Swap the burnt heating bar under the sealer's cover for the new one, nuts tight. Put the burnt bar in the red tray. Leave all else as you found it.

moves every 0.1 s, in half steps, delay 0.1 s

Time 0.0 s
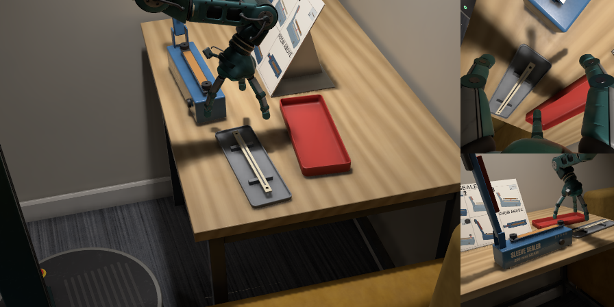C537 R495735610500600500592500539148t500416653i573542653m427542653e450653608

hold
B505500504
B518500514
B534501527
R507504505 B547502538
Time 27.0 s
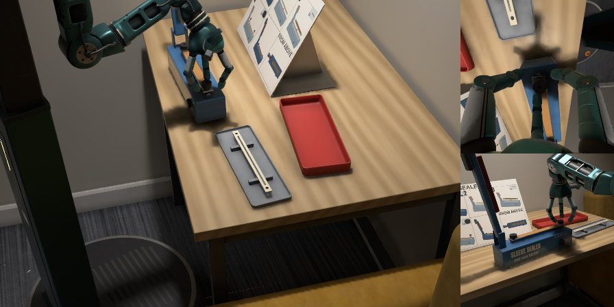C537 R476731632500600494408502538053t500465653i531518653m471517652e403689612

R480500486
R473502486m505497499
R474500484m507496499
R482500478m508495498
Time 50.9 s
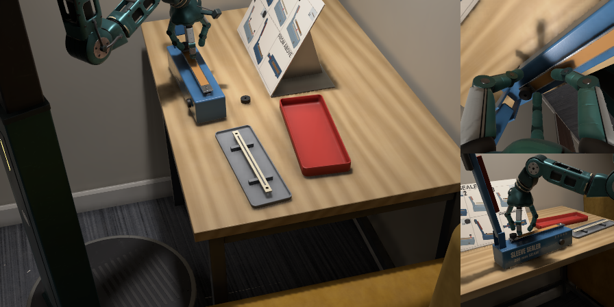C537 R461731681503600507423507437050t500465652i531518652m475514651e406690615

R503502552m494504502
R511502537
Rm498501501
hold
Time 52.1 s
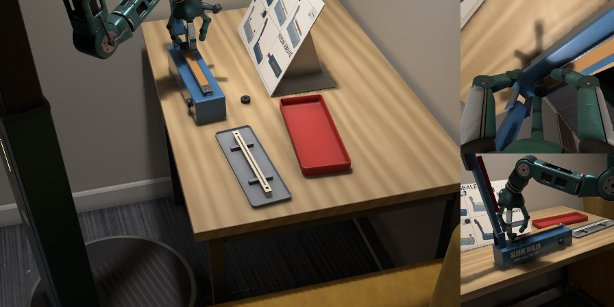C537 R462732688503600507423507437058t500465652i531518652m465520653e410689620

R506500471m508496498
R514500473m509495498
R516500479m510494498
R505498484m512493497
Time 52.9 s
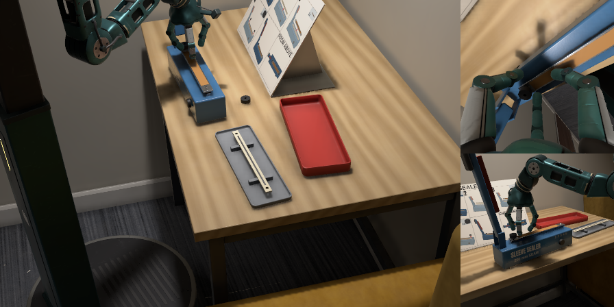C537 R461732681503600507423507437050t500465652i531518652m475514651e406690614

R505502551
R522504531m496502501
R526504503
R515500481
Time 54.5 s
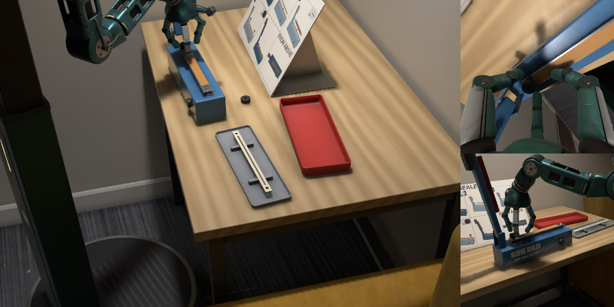C537 R458731685504600507423507437051t500465652i531518652m474515652e408689617

R528504502
R515500481
R501500475
R498502470
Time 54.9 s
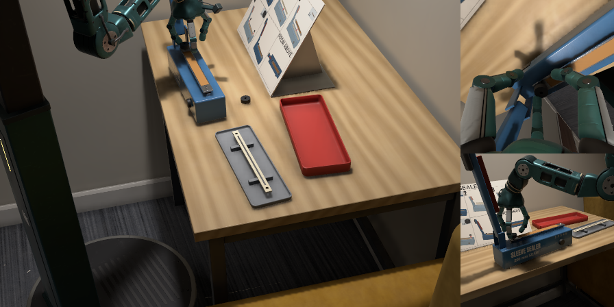C537 R462732689503600507423507437058t500465652i531518652m464521653e410689620

R505502469m508496498
R514500473m509495498
R516500479m511494498
R506498481m512493497
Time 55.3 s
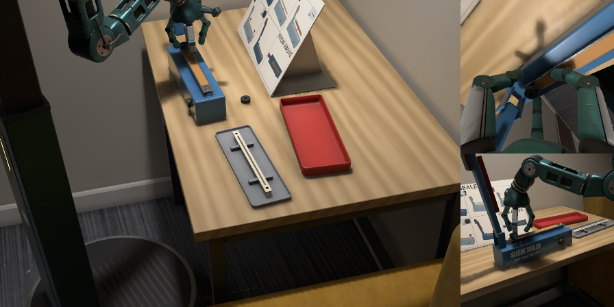C537 R462732683503600507423506437059t500465652i531518652m463521653e408689617

R491496487m513493497
R476496505
R468498525m499500500
R484500544m495503501
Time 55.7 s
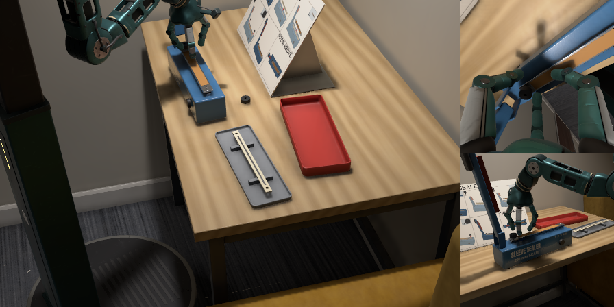C537 R461731681503600507423507437050t500465652i531518652m475514651e406690615

R505502551m494503502
R522502531
R526502503
R515502481
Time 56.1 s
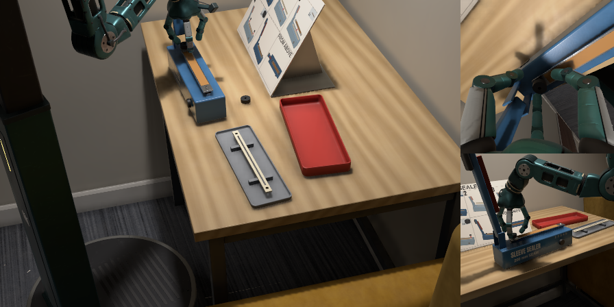C537 R460731690504600506423507437054t500465652i531518652m470517652e410689620

R503500474
R498502470m506497499
R503502470m508495498
R512502474m509495498
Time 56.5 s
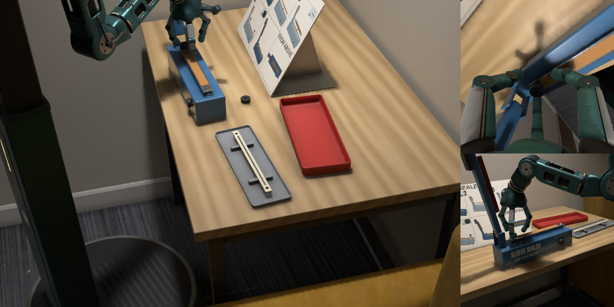C537 R461731686503600507423507437059t500465652i531518652m463521654e409689618

R516500479m510494497
R506498481m511494497
R493496486m512493497
R476496505m509495498
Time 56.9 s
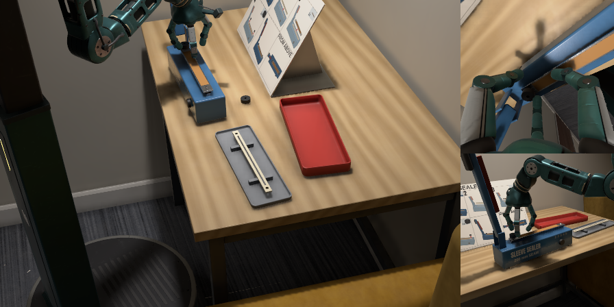C537 R463732681503600507423507437056t500465652i531518652m468519652e407689616

R468498525m499500501
R484500544m495503502
R505502551
R522504531
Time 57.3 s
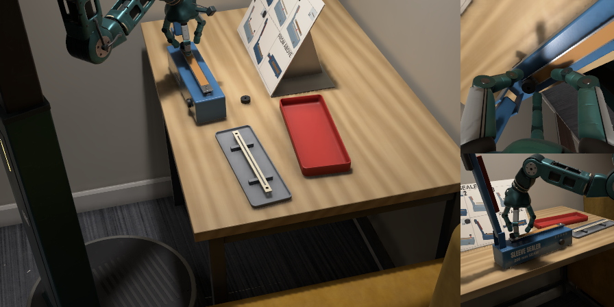C537 R458731685504600507423507437051t500465652i531518652m473516652e407689616

R526504503
R515502481
R503498474
R499500471m506497499
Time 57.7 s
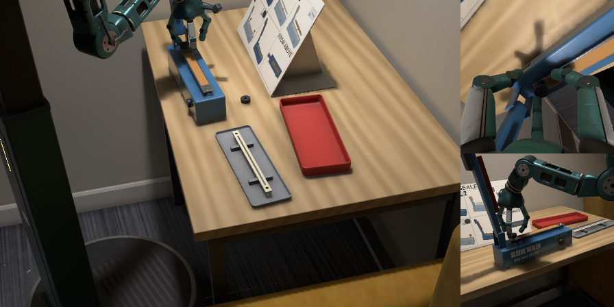C537 R462732689503600507423507437058t500465652i531518652m465520653e410689620

R506502471m508496498
R512502474m509495498
R515500477m511494498
R506498481m512493497
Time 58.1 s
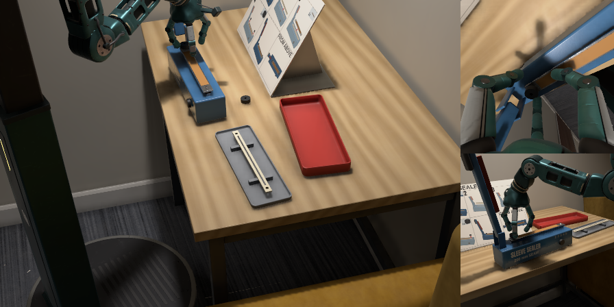C537 R462732683503600507423506437059t500465652i531518652m463521653e408689617

R493496486m512493497
R475496503m510494497
R468498525m500500501
R484498546m496503501
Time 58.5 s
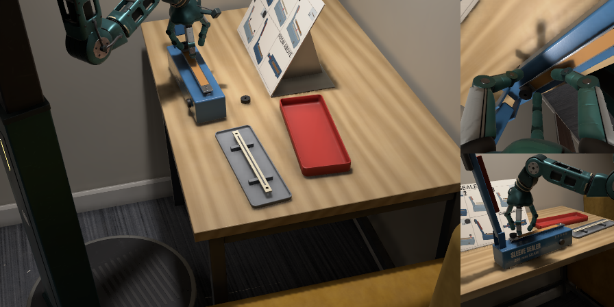C537 R461731681503600507423507437050t500465652i531518652m475515651e406690615

R505500551m494503502
R511502537
hold
hold
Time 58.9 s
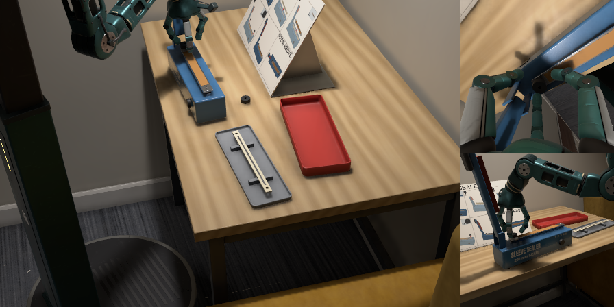C537 R460731690504600506423507437053t500465652i531518652m471517652e410689620

hold
hold
hold
R513502494
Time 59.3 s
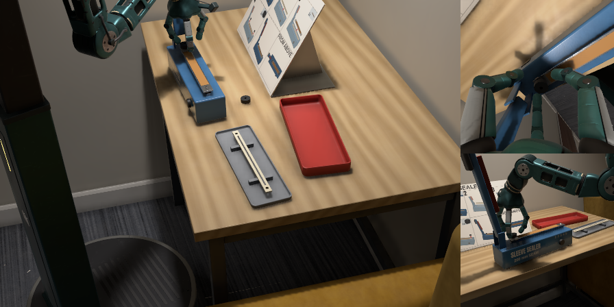C537 R460731690504600507423507437054t500465652i531518652m470517652e410689620

R521504488
R515502481
R504500476
R499502471
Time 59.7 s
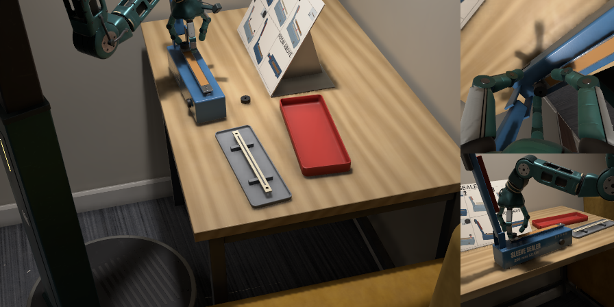C537 R462731688503600507423507437058t500465652i531518652m465520653e410689620

R504502471m508496498
R512502474m509495498
R516500479m510494498
R506498481m511493497
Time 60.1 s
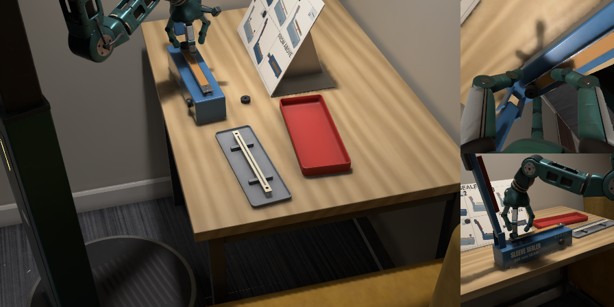C537 R462732683503600507423507437059t500465652i531518652m463521653e408689617

R493496486m511493497
R476496505m509495498
R469498527m499501501
R484498546m495503502
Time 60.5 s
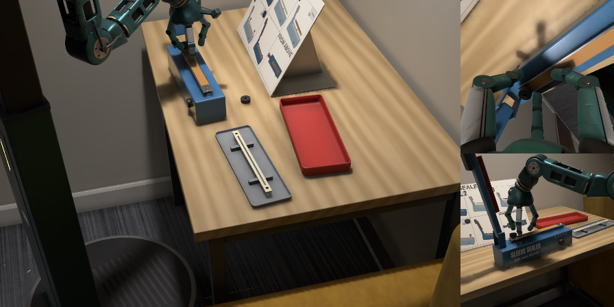C537 R461731681503600507423507437050t500465652i531518652m475515651e406690615

R505502551
R522504531
R526504503
R515502481
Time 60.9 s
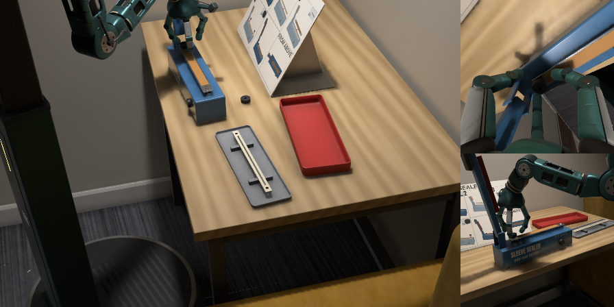C537 R460731690504600506423507437054t500465652i531518652m470517652e410689620

R503500474
R498502470m506497499
R505502469m508495498
R512500474m509495498
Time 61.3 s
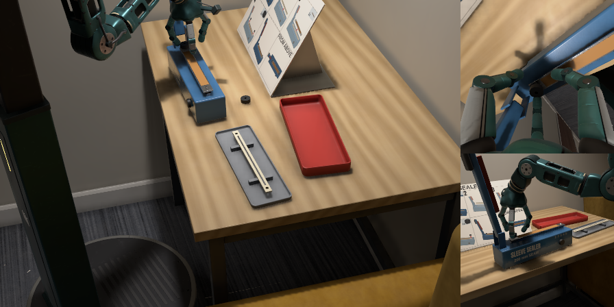C537 R461731686503600507423507437059t500465652i531518652m463521654e409689618

R516500479m510494497
R506498481m512493497
R493496486m512493497
R476496505m509495498
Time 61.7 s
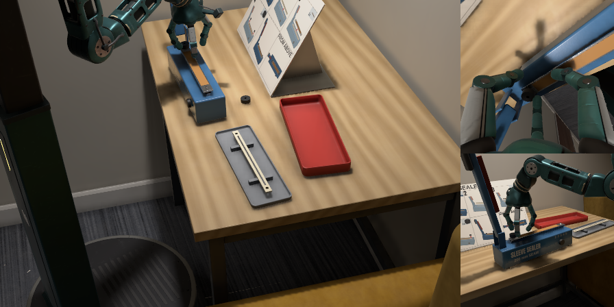C537 R463732681503600506423507437056t500465652i531518652m468519652e407689616

R468498525m499500501
R483498546m495503502
R505502551
R522504531
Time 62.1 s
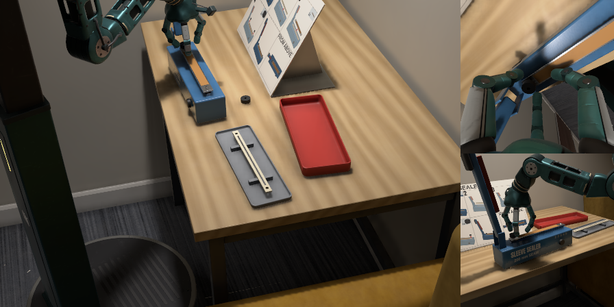C537 R458731685504600507423507437051t500465652i531518652m473515652e408689617

R525504501
R515500481
R503500474
R499502471
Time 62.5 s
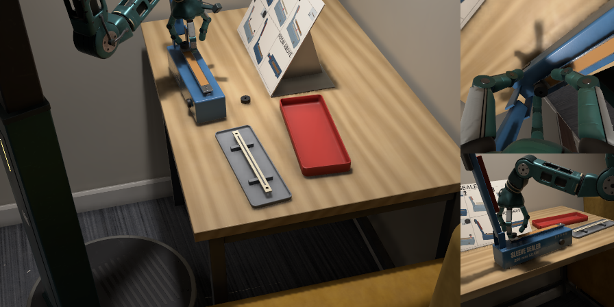C537 R462731689503600507423507437058t500465652i531518652m465520653e410689620

R506502471m508496498
R514500473m509495498
R515500477m511494497
R506498479m512493497
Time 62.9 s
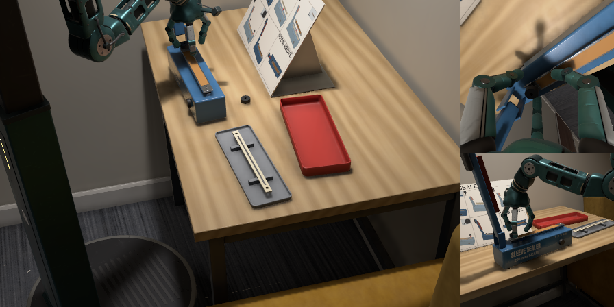C537 R462731683503600507423507437060t500465652i531518652m462522654e408689617

R493496486m513493497
R476496505m509495498
R468498525m499500501
R482498545m495503501
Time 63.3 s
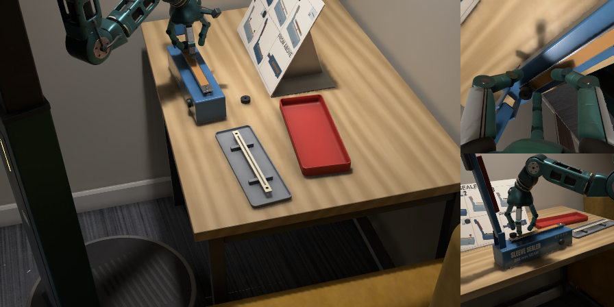C537 R461731681503600507423507437050t500465652i531518652m475515651e406690615

R505502551m494503502
R522504531
R528504502
R515502481
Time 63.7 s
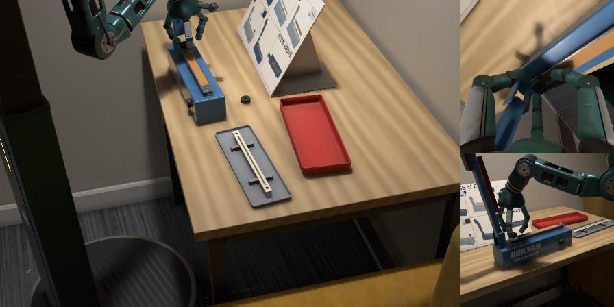C537 R460731689504600506423507437054t500465652i531518652m470517652e410689620

R503500474
R498500470m506496499
R503502470m508495498
R512502474m510494498
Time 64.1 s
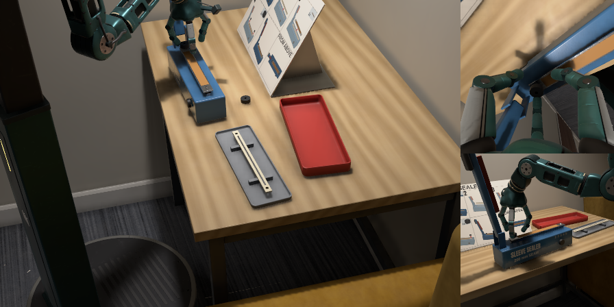C537 R462731686503600507423507437059t500465652i531518652m463521654e409689618

R516500479m511494497
R506498481m511493497
R493496486m512493497
R476496505m509495498
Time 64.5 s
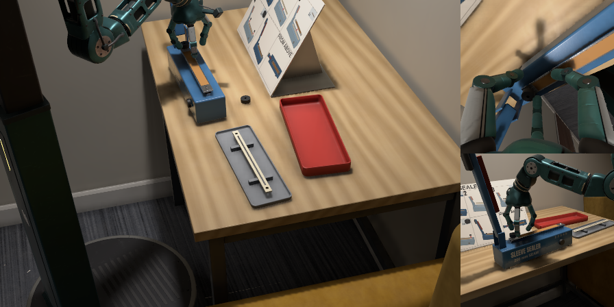C537 R463731681503600507423507437056t500465652i531518652m468519652e407689616

R468498525m500500501
R484498544m496503501
R507502550m494503501
R522504531m496502501
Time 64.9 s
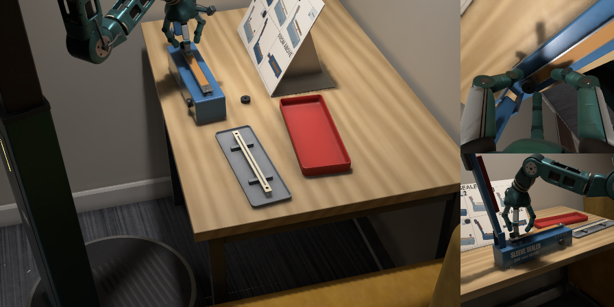C537 R458731685504600507423507437051t500465652i531518652m474515651e408689617

R526504503
R515502481
R503500474
R498502470m506497499
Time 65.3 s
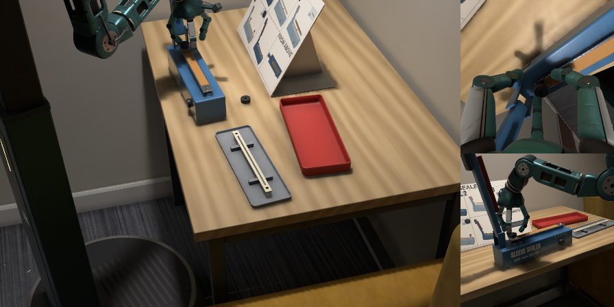C537 R462731689503600507423507437058t500465652i531518652m465520653e410689620

R505502469m508496498
R514500473m509495498
R515500477m511494498
R506498481m512493498
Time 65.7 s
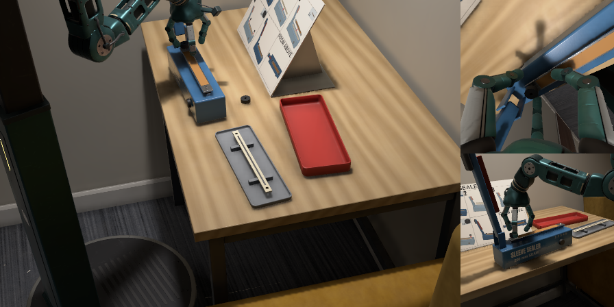C537 R462731683503600507423507437059t500465652i531518652m463522653e408689617

R491496487m512493497
R476496505m509495498
R468498525m499500500
R484500546m496503501
